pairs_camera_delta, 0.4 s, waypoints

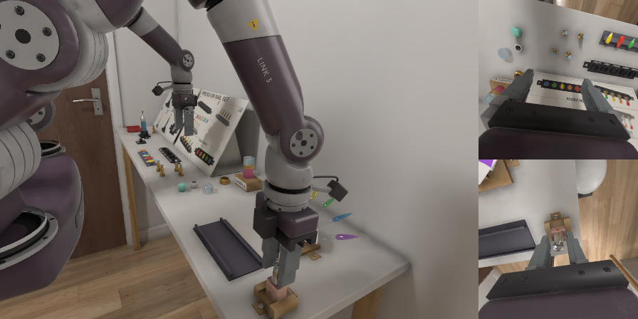R 64 178 437, -4 94 34, 47 32 -82, 34. L -193 -107 927, -4 94 33, -50 -30 81, 94. Base. Camera 1231, 4 -94 -33

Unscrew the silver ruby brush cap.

R: position x=+0 y=+4 z=+1 rotation rx=+0.0 ry=+0.2 rz=-0.3 | L: position x=-1 y=+0 z=+0 rotation rx=+0.1 ry=+0.0 rz=-0.1 | base forward=+0 left=+0 turn_left=+0.0
